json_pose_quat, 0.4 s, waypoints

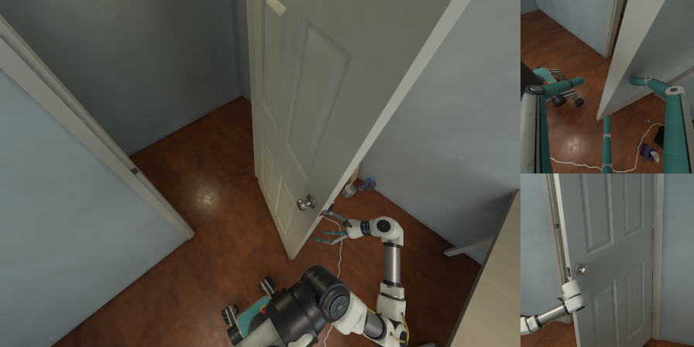R 218 -459 832, 55 47 -70, 45 -86 -23, 101, tips 0 -57 199, 48 29 199, -50 28 200. Base. Head -33 56. Camera 115 -51 1792, 47 -30 -83, -55 -84 -1
{"arm": {"position": [0.218, -0.459, 0.832], "rotation": [0.192, -0.904, -0.176, -0.339], "gripper": 0.101, "thumb": [0.000, -0.057, 0.199], "index": [0.048, 0.029, 0.199], "middle": [-0.050, 0.028, 0.200]}, "base": [0.000, 0.000, 0.000], "head": [-0.582, 0.978]}

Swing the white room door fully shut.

{"arm": {"position": [0.260, -0.344, 0.829], "rotation": [0.204, -0.873, -0.280, -0.343], "thumb": [0.000, -0.057, 0.200], "index": [0.050, 0.025, 0.200]}}
